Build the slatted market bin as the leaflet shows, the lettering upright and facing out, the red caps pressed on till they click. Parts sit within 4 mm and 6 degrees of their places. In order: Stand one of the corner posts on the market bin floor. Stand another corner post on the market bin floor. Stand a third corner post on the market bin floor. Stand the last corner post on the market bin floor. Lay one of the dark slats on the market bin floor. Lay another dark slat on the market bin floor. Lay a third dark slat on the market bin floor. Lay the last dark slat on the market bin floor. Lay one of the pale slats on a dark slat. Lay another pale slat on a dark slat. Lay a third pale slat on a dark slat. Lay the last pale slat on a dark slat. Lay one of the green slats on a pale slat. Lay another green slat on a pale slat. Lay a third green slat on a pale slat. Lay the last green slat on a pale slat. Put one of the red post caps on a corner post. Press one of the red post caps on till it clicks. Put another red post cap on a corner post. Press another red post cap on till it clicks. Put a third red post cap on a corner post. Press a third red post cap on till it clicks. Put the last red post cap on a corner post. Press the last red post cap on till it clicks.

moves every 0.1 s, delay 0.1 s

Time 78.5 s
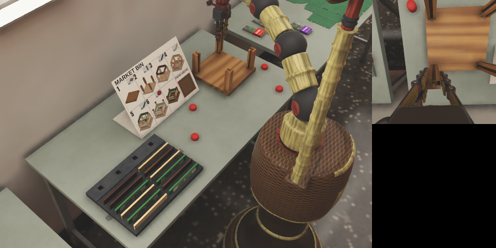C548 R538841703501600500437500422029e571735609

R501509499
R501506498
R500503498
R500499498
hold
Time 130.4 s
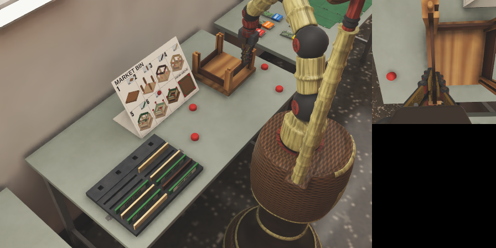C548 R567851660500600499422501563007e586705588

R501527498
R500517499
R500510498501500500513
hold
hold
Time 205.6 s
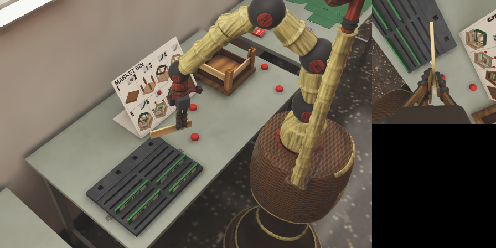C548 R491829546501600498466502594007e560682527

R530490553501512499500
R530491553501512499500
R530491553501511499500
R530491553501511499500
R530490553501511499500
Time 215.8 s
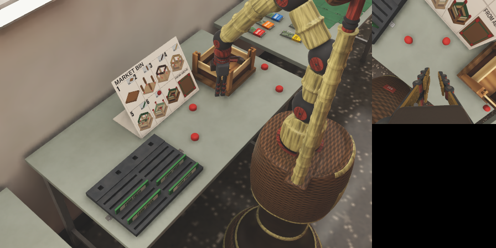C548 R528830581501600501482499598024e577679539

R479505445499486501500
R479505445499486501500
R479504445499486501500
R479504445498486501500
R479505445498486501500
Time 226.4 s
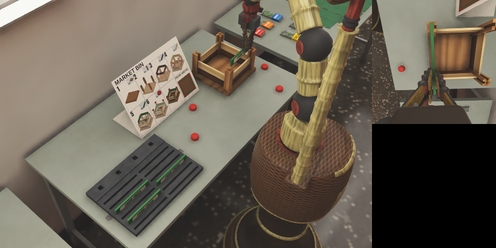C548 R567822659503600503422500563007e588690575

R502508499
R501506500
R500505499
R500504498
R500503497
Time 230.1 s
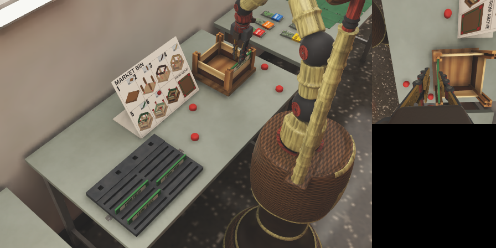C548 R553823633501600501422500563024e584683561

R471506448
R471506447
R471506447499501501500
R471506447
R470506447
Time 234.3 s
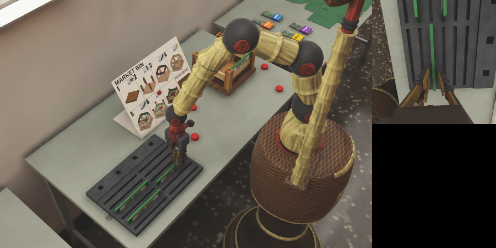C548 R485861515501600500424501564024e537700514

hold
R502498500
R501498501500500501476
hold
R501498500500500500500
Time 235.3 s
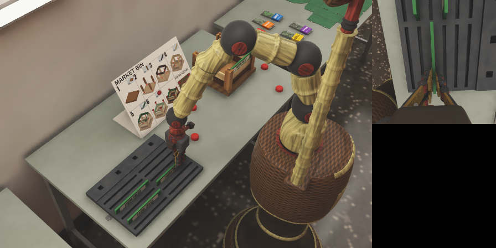C548 R486862515501600500424501564008e536701514

hold
hold
R501497501
R501488500
R501478500
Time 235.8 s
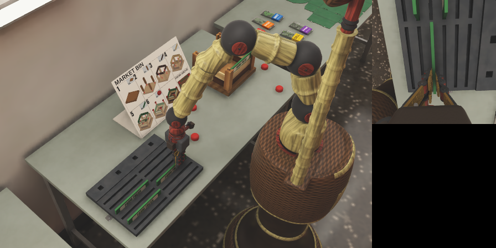C548 R486860515501600500423501564007e537700514

R501470500
R503468502
R505465510500503500500
R508464520500507499500
R513466533500511499500
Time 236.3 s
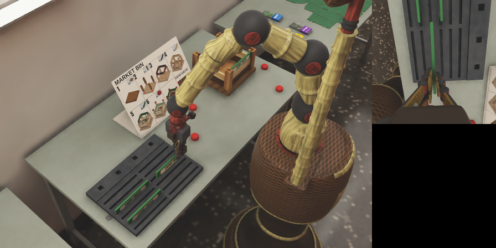C548 R487843520500600500428501569007e548689516

R518471542500515499500
R519476548500517500500
R520479551500518499500
R521483552501518499500
R521485552501518499500
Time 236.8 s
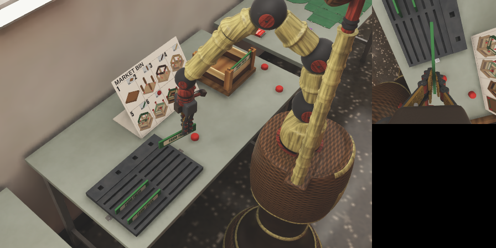C548 R497833545501600499452502587007e560682525

R521486552501518499500
R521485553501518499500
R521486553501518499500
R521487553501519499500
R521487553501519499500
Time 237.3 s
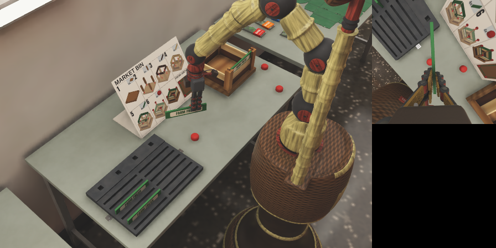C548 R506826569501600498479502598007e567680535

R521486552501518499500
R521486552501518499500
R521486553501519498500
R521487553501519498500
R521486553501518499500
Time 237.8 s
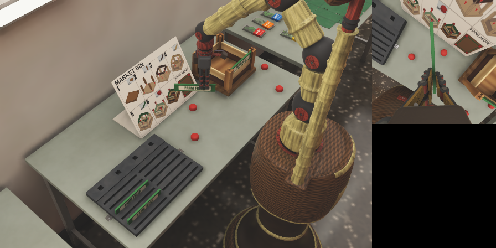C548 R516820595502600498511502599007e571680544

R522487552501518499500
R521486552501518499500
R521488552501519499500
R520490552501519499500
R520493550501518499500
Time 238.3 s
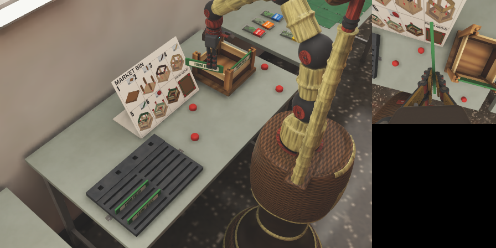C548 R527814625502600497545502589007e574682556

R518497547501516499500
R516504541501514499500
R513510533501512499500
R509515520501508499500
R504516509502504500500
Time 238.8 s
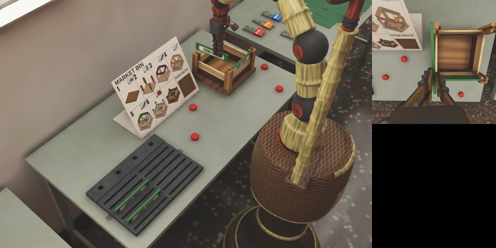C548 R533818642503600496563501578007e574689568

R501512501
R501508498501500500500
hold
hold
hold
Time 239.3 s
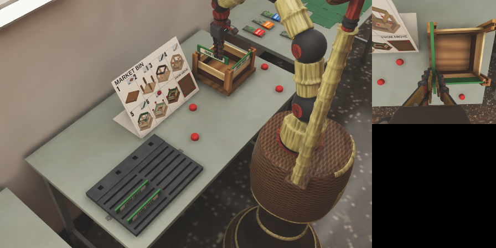C548 R533822642503600497563500578007e573690570

hold
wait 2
R500498498
R499498497
hold
R500498497
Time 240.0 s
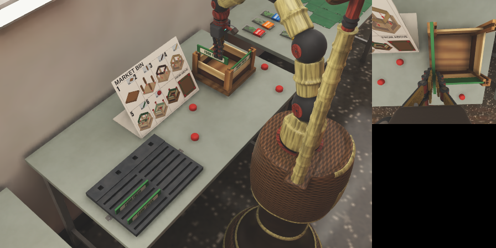C548 R533822642503600497563500578007e573690570

hold
hold
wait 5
R502500498
R503501497
R503503497
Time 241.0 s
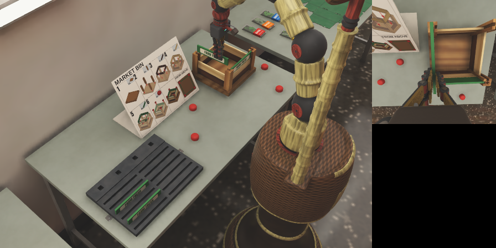C548 R534823642503600497563500578007e573690570

R502504498
R501505499
R500505499
R500504498
R500504498
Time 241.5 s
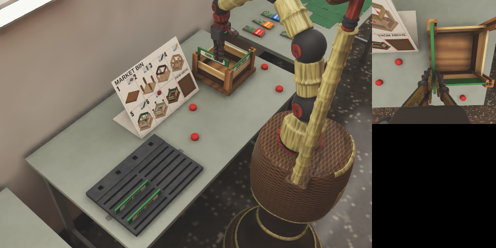C548 R534826642503600497563500578007e573692571

R500503499
R500502499
R500503499
R500504499
R500504499
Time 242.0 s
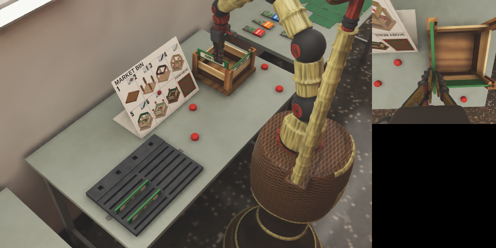C548 R534829642503600497563500578007e572693572

R500503499
hold
hold
hold
R502506498501500501500
R502513497502500503500
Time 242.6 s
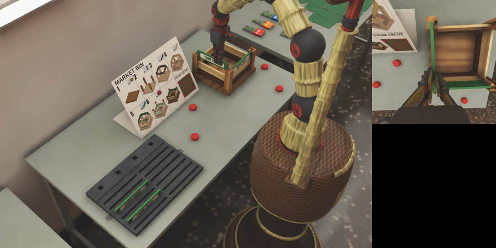C548 R534830642503600498563500578007e572694573

R502517497502500503500
R501513498
R501510498
R500506499501500500513
R500502499
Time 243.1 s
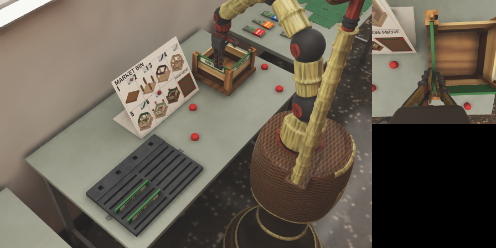C548 R534838642500600500563500578007e571696574

hold
hold
hold
hold
hold
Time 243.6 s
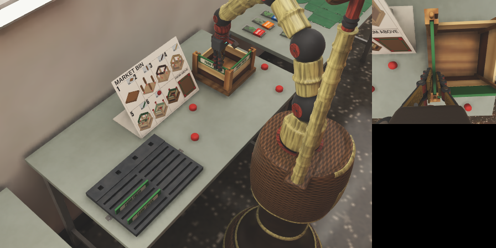C548 R534838641500600500563500578020e571696574

hold
hold
hold
R500486499
R500474498
R499464496
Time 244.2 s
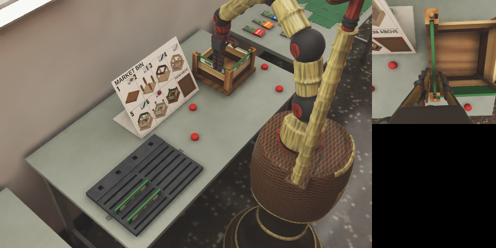C548 R534833642500600500563500578020e572694572

R497465490500498500504
R489470477499494500500
R481477464499490500500
R475487454500488500500
R472494449500486500500
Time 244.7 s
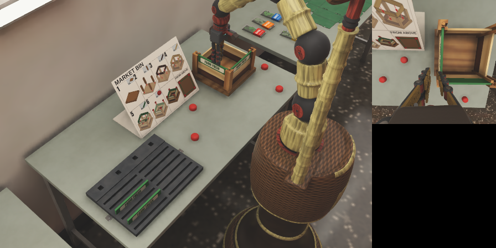C548 R527821629500600500553500585021e573685560

R472500447499486500500
R473502448499486500500
R473505449500486500500
R473506449500485500500
R473506449499485501500
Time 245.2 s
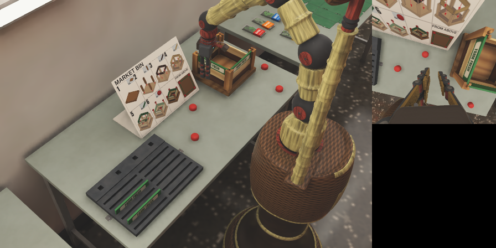C548 R514822605501600501533499594024e569682548

R472505449499486501500
R473505449499486500500
R472505449499486500500
R473506449499486501500
R473506449499485501500
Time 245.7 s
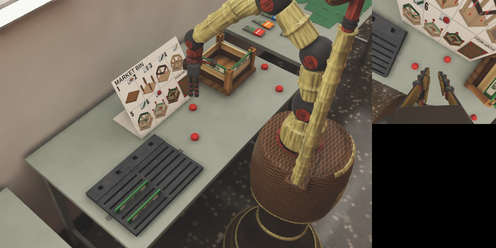C548 R498826576501600501506499600024e562682538

R474506449499485501500
R473506450499486501500
R473506450499486501500
R473506450499486500500
R473506450499486500500
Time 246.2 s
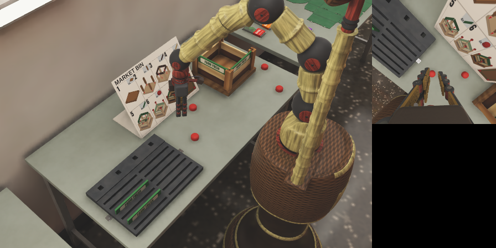C548 R486829553500600501483499598024e554684528

R473506450499486501500
R473505450499485501500
R473505450499485501500
R473505450498486501500
R473506450498486501500
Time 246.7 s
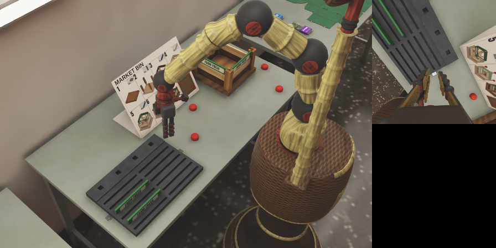C548 R472833527500600501458499591024e545689517

R473506450499486500500
R473506450499486500500
R473508450499486501500
R474509452499486501500
R476512455499487501500
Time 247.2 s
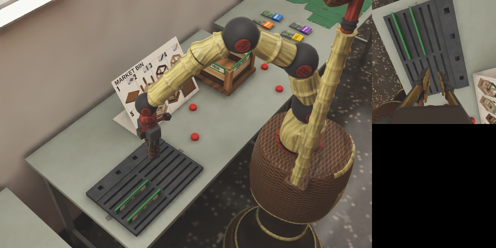C548 R458837501501600501437500578024e534697505

R478514460499488501500
R482519467499490501500
R486522473499492501500
R492522484
R496519493500498501500
